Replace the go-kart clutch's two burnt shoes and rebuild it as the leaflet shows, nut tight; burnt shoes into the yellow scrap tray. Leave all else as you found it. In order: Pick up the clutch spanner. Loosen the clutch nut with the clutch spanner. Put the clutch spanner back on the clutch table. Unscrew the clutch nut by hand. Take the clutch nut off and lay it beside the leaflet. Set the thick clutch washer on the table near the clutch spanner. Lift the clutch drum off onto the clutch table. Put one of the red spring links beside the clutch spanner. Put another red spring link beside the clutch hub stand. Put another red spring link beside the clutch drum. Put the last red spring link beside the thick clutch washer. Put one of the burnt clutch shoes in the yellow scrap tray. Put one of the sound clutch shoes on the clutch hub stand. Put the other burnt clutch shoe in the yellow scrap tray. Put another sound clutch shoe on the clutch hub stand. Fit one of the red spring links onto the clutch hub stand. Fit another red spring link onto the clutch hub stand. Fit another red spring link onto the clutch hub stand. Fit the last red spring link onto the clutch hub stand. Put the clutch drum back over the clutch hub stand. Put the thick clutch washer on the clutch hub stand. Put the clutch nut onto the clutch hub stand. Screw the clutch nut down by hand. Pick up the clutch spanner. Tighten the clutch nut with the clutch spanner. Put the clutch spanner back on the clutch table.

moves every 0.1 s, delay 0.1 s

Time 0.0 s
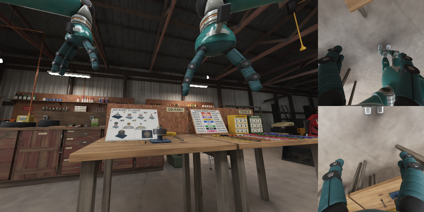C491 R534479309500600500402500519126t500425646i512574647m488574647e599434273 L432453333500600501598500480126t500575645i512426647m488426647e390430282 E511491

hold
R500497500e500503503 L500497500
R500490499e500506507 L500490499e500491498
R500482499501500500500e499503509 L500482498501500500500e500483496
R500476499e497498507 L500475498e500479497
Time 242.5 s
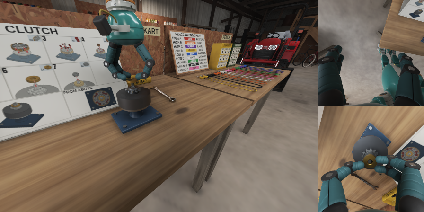C530 R481521325500600500403500523022t500477629i512517631m488515630e554460338 L379446223500600501570499571126t500575645i512426647m488426647e404422161 E454530

hold
R499503499
R499506499
R499509499
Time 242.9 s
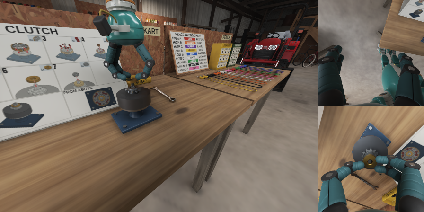C530 R481522325500600500403500523022t500477629i512517631m488515630e554460338 L379446223500600501570499571126t500575645i512426647m488426647e404422161 E454530

R499508499
R499505499
hold
hold
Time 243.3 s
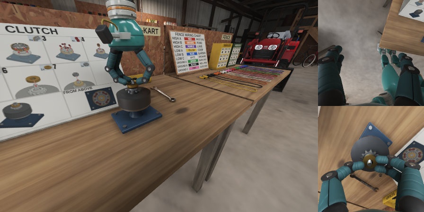C530 R481524325500600500403500523022t500477629i512517631m488515630e554461338 L379446223500600501570500571126t500575645i512426647m488426647e404422161 E454530

hold
Rt500503498i500498499m500498499
Rt500501500i500499500m500499500
Rt500498500i500502500m500502500
R499499499t500497500i500503500m500503500
R500492500t500496500i500504500m500504500
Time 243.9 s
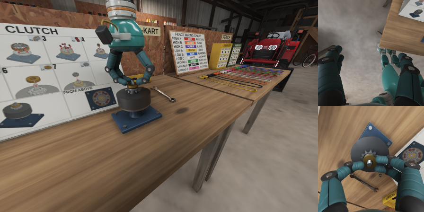C530 R480524325500600500403500523023t500476630i512518631m488516630e554461338 L379446223500600501570499571126t500575645i512426647m488426647e404422161 E454530

R501485501t500500499i500504500m500506500
R501483502t500502500
R502485506
R506489518
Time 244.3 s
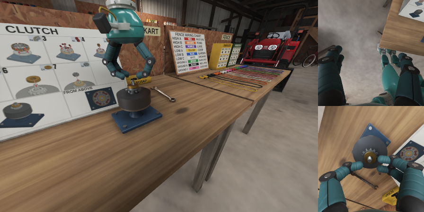C530 R481518326500600500403500523029t500476629i512522631m488521630e555458338 L379446223500600501570499571126t500575645i512426647m488426647e405422161 E454530

R511494531t500501500i500500499 L500500500
R514505540
R514515544
R512524544500499500500
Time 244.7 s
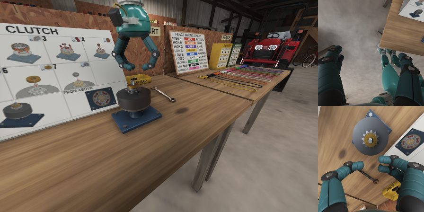C530 R485518340500600500403500523028t500477629i512522630m488522630e561459338 L379446223500600501570499571126t500575645i512426647m488426647e404422161 E454530

R509530541
R507535538501499500500e498512501
R503538535501498500500
R498539531501498500500
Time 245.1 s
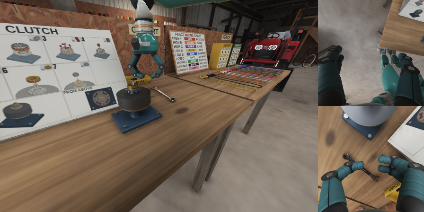C530 R489532358500600500402501521028t500477629i512522630m488522630e560465338 L379446223500600501570499571126t500575645i512426647m488426647e405422161 E454530

R493539526501498500500
R486531517500497500500
R481521508500497500500
R480509500501497501500
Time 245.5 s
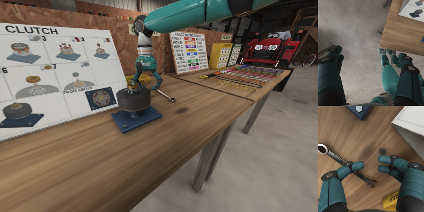C530 R485547367501600499402501517028t500477629i512522630m488522630e550474338 L379446223500600501570500571126t500575645i512426647m488426647e405422161 E454530

R483501496
R490498497501499500500
hold
R500501499
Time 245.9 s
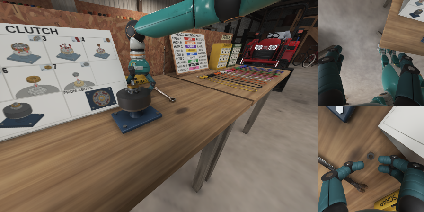C530 R479548367500600500401500515028t500477629i512522630m488522630e546475338 L379446223500600501570499571126t500575645i512426647m488426647e405422161 E454530

hold
R500501499
R500504496500499501500
R500508493499497501500
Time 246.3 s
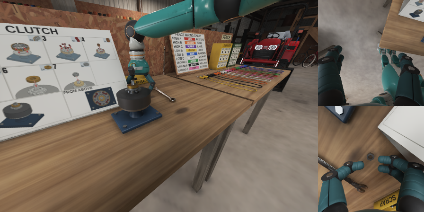C530 R479548366500600500401500515028t500477629i512522630m488522630e547475338 L379446223500600501570499571126t500575645i512426647m488426647e405422161 E454530

R500511494
R499511497500499500500
hold
R500502500
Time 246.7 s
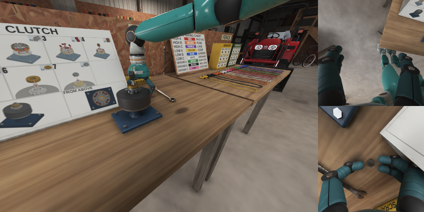C530 R479553364500600500401500512028t500477629i512522630m488522630e547477337 L379446223500600501570499571126t500575645i512426647m488426647e404422161 E454530

hold
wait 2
R499501499
hold
hold
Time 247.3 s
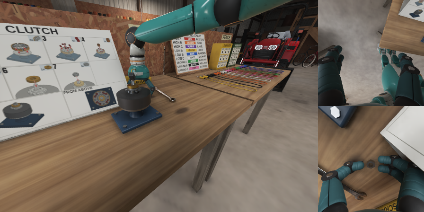C530 R479553364500600500401500512028t500477629i512522630m488522630e547477337 L379446223500600501570499571126t500575645i512426647m488426647e405422161 E454530

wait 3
R499501499m500500501
Ri500500501
hold
R500501500
Rt500504500i500496500m500496500
Rt500505500i500495500m500495500
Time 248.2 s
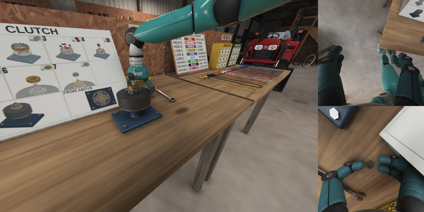C530 R478553364500600500401500512027t500477629i512522630m488521630e547477337 L379446223500600501570499571126t500575645i512426647m488426647e404422161 E454530

hold
Rt500503500i500495500m500495500
Rt500503500i500495500m500495500
hold
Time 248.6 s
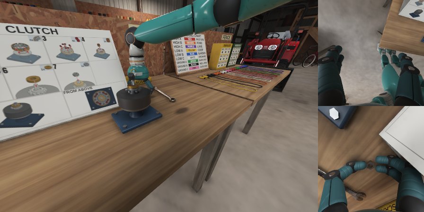C530 R478553364500600500401500512016t500482629i512516630m488515630e547477337 L379446223500600501570499571126t500575645i512426647m488426647e404422161 E454530

Rt500503500i500496500m500495500
Rt500498500i500496500m500501500
Ri500496500
Ri500496500
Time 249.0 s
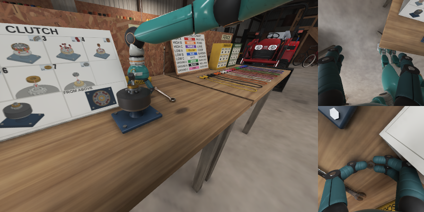C530 R478553364500600500401500512012t500482629i512511630m488513630e547477337 L379446223500600501570499571126t500575645i512426647m488426647e404422161 E454530

Ri500496500
Ri500496501
Rt500502500i500501500
Rt500504500i500500499m500498500
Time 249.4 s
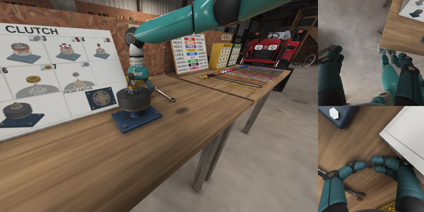C530 R478553364500600500401500512012t500481629i512506630m488514630e547477337 L379446223500600501570499571126t500575645i512426647m488426647e405422161 E454530

Rt500506498i500499499m500497499
Rt500506498i500497499m500496499
Ri500497499
Ri500497499m500495499
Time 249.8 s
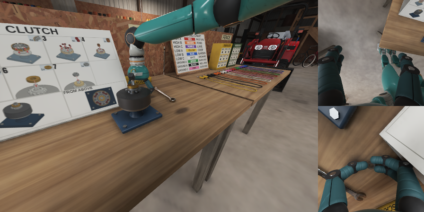C530 R478553364500600500401500512008t500485629i512506630m488514630e547477337 L379446223500600501570499571126t500575645i512426647m488426647e405422161 E454530

Rt500504498i500497499m500495498
Rt500505498
hold
R500500500
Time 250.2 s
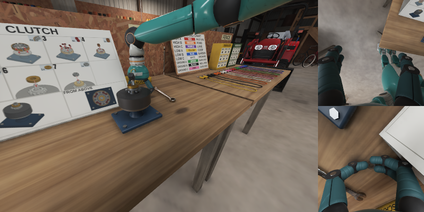C530 R478553364500600500401500512007t500485629i512506630m488514630e547477337 L379446223500600501570499571126t500575645i512426647m488426647e405422161 E454530

R500495500
R501491500
R503490502
R507494503
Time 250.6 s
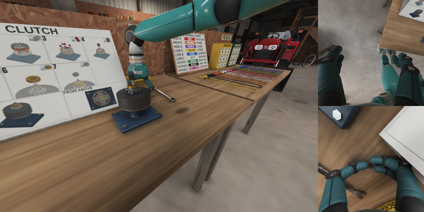C530 R479551364500600500401500512007t500485629i512506630m488514630e548476338 L379446223500600501570499571126t500575645i512426647m488426647e405422161 E454530

R516500504500499500500e513494501
R525503504500494500500
R524497501500479500500
R519490494499464500500
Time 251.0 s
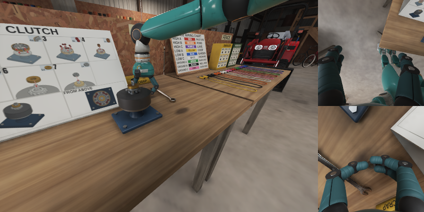C530 R487550365500600500400500504007t500485629i512506630m488514630e556474338 L379446223500600501570499571126t500575645i512426647m488426647e405422161 E454530

R512482489499456500500
R508478485500453499500
R503476482500451499500e510484500
R500474479500451500500
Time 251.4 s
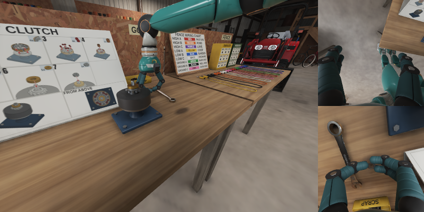C530 R492542360500600500420500441007t500485629i512506630m488514630e562468338 L379446223500600501570499571126t500575645i512426647m488426647e405422161 E454530

R498474477499452500500
R496473477499451499500
R494474475500451499500
R492475473500452500500
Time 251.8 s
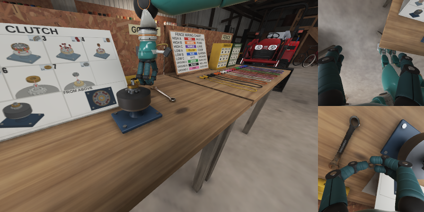C530 R491530350500600500481500402007t500485629i512506630m488514630e564463338 L379445223500600501570499571126t500575645i512426647m488426647e404422161 E454530

R491477473499452500500e495489500
R490479472499451499500e492489500
R490482472499452499500
R489485472499452500500
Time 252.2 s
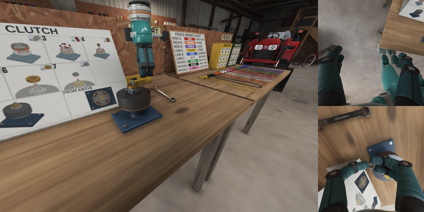C530 R487520337500600500553500415007t500485629i512506630m488514630e561459338 L379445223500600501570500571126t500575645i512426647m488426647e405422161 E454530

R489491474500453500500
R490497476500454500500
R492503483499462500500
R495507490499472500500
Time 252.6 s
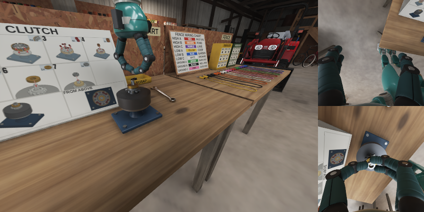C530 R482517326500600500595500469007t500485629i512506630m488514630e556460338 L379446223500600501570499571126t500575645i512426647m488426647e405422161 E454530

R498506496500484500500
hold
hold
hold
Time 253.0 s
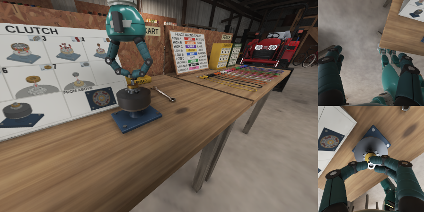C530 R481519325500600500599500488007t500485629i512506630m488514630e555461338 L379446223500600501570499571126t500575645i512426647m488426647e405422161 E454530

R501501500
R503502500
R503503500e503497500
R501505500
R500505500
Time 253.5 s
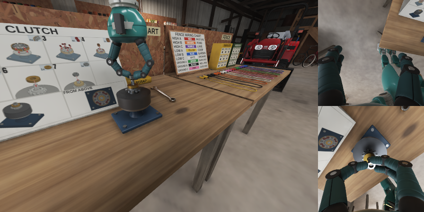C530 R482520325500600500599500488007t500485629i512506630m488514630e556461338 L379446223500600501570499571126t500575645i512426647m488426647e404422161 E454530

R500506500
R500506500
R500507500
R500507500t500503499m500494497
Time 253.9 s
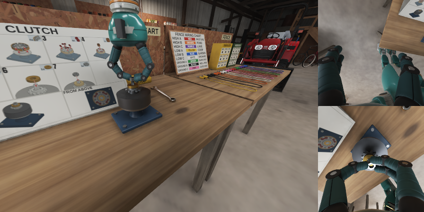C530 R482522325499600500599501488006t500486628i512506629m488514630e556462338 L379445223500600501570499571126t500575645i512426647m488426647e404422161 E454530

R500499500
hold
R500499500 L500499500
hold
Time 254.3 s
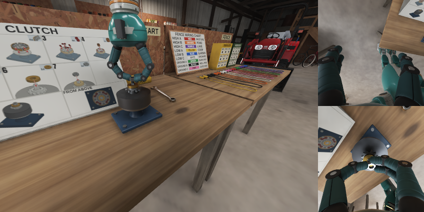C530 R482522325500600500599500488006t500486629i512505629m488513630e556461338 L379446223500600501570499571126t500575645i512426647m488426647e404422161 E454530

hold
hold
R500497500t500502499i500499499m500495498
R500494500
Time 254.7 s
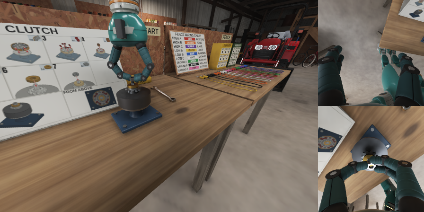C530 R482522325500600500599500488007t500485629i512505629m488513630e556461338 L379445223500600501570499571126t500575645i512426647m488426647e404422161 E454530

R500493500i500499500
R500494500t500503499m500496499
hold
hold
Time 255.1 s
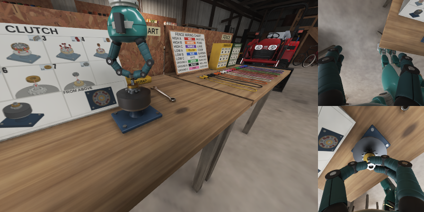C530 R482519325500600500599500488007t500485629i512505630m488513630e556460338 L379445223500600501570499571126t500575645i512426647m488426647e404422161 E454530

hold
hold
R498502500
R497503500
R498505500
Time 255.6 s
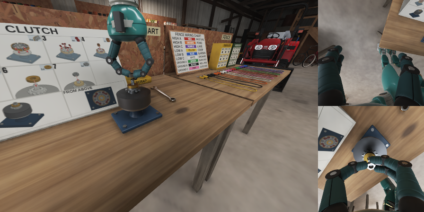C530 R482519325500600500599500488007t500485629i512505630m488513630e555461338 L379445223500600501570499571126t500575645i512426647m488426647e404422161 E454530

R500506500
R500506500
R500505500
R500505500
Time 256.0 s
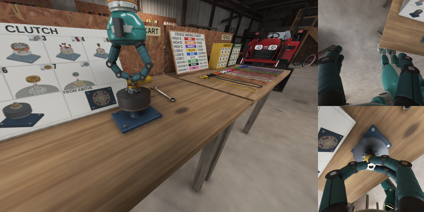C530 R481522325500600500599500488007t500485629i512505630m488513630e555462338 L379445223500600501570499571126t500575645i512426647m488426647e404422161 E454530

R500504500t500504499i500498499m500495498
hold
Rt500504499m500494497
hold
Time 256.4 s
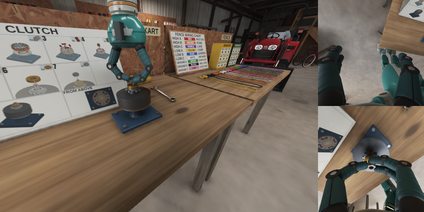C530 R481522325500600500599501488006t500486629i512504629m488513630e555462338 L379445223500600501570499571126t500575645i512426647m488426647e404422161 E454530

R500502499500501500500t500505498m500493497
R500502499500506500500
R500502500500512500500
R501502500500524500500
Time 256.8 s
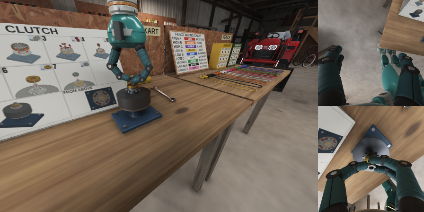C530 R481522325499600500598501482005t500486629i512504629m488513630e555462338 L379445223500600501570499571126t500575645i512426647m488426647e404422161 E454530

R501502499500535500500
R501502499500545500500e500498500
R500502499500552500500
R501502499500555500500
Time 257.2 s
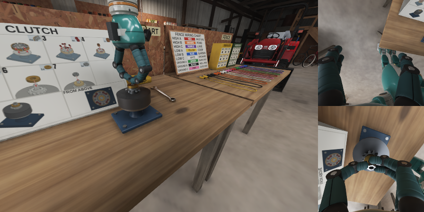C530 R481522325499600501573501432005t500486629i512504629m488513630e555462338 L379445223500600501570499571126t500575645i512426647m488426647e404422161 E454530

R501502499500555500500
R500502499500555500500e499498500
R500502499500555500500
R500502499500556500500
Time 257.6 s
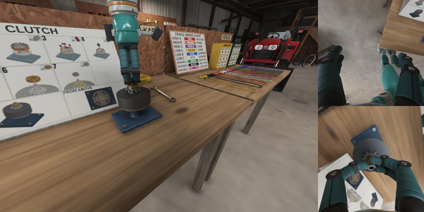C530 R482522325500600501500501400005t500486629i512504629m488513630e555461338 L379445223500600501570499571126t500575645i512426647m488426647e404422161 E454530

R500502499500555500500
R500502499500555500500
R499502499500556500500e499497500
R499502499500555500500
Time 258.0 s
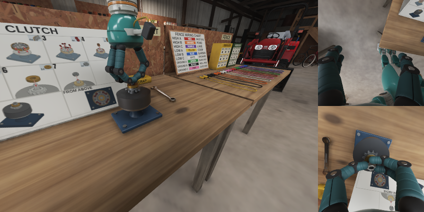C530 R482522324500600500426501433005t500486629i512504629m488513630e555461338 L379445223500600501570499571126t500575645i512426647m488426647e404422161 E454530

R499502500500555500500
R499502500500555500500
R499502500500556500500
R500502500500555500500e500498500
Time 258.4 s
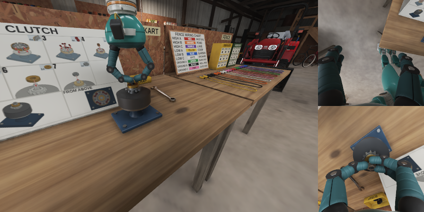C530 R481522324501600500400501508005t500486629i512504629m488513630e554461338 L379445223500600501570499571126t500575645i512426647m488426647e404422161 E454530

R500502500500555500500
R499502500500556500500
R500502501501555500500t500504499i500500501m500492496
R500502502501555500500e501497499
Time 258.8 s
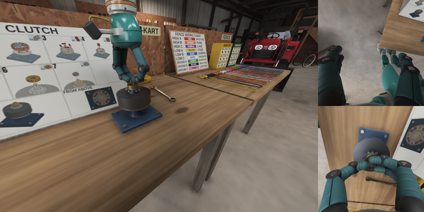C530 R481523324501600499439501579005t500486629i512504629m488513630e554460338 L379445223500600501570499571126t500575645i512426647m488426647e404422161 E454530

R501501502500555500500
R501501501500555501500
R501502501500555500500
R502501501500555500500
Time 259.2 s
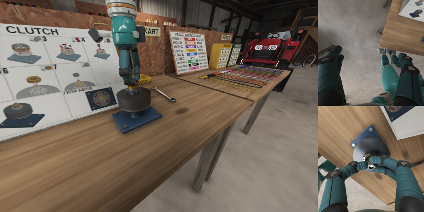C530 R480523325500600500517500599005t500486630i512504630m488513630e554460338 L379446223500600501570499571126t500575645i512426647m488426647e405422161 E454530

R502500500500553500500e502496500
R502500499500543500500
R502500499500531500500
R502500499500516500500
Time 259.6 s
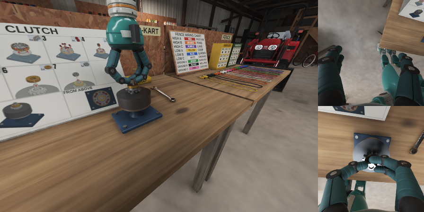C530 R481523325500600500577501564005t500486630i512504630m488513630e555459338 L379446223500600501570499571126t500575645i512426647m488426647e405422161 E454530

R502500498500505500500
hold
R501500498
R500500500500500500500
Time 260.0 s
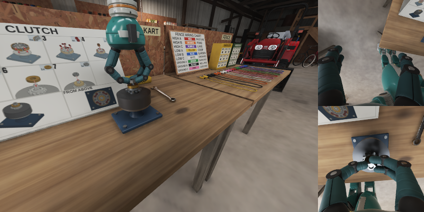C530 R481523325499600500583501556006t500486630i512504630m488512630e555459338 L379445223500600501570499571126t500575645i512426647m488426647e405422161 E454530

hold
R501500499
hold
R500500500500500500500
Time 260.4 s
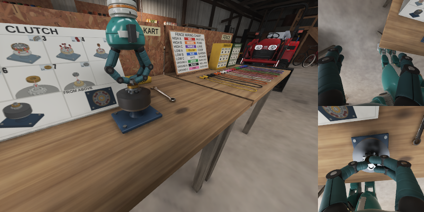C530 R481523325499600500583501556006t500486630i512504630m488512630e555459338 L379445223500600501570499571126t500575645i512426647m488426647e405422161 E454530

hold
Rt500505497i500499499m500494497
hold
hold
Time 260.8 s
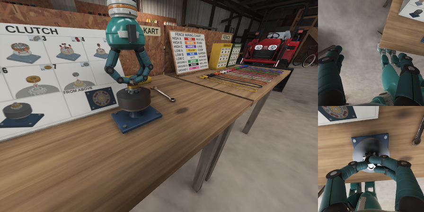C530 R481523325500600499583501556005t500486630i512504630m488513630e555459338 L379445223500600501570499571126t500575645i512426647m488426647e405422161 E454530

R501500499t500502499m500497499
R501500498501499499500t500499500i500501500m500499500
R501500498501495499500t500498500i500502500m500501500
R501500498500490500500t500497500i500504500m500503500
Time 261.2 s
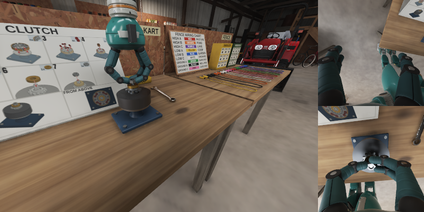C530 R481523325500600500582500557007t500484630i512505630m488513630e554459338 L379445223500600501570499571126t500575645i512426647m488426647e405422161 E454530

R501500498500480500500t500496500i500504500m500504500
R501500499500469500500t500492501i500514500m500508500
R500500499500459500500t500494500i500514500m500505500
R500500500500451499500t500499499m500502500
